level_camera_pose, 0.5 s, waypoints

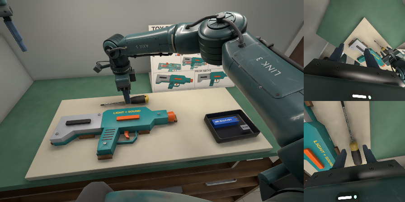R -99 395 453, 6 100 1, -15 0 99, 50. L -374 158 362, 0 100 0, 82 0 57, 62. Base. Head -19 43. Camera 459, 0 68 73, 100 0 0
R475599363506600501485500599050 L407539340500600500582500557062 B500500500 E500500

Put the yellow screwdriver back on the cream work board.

R485577349503600501485500599050
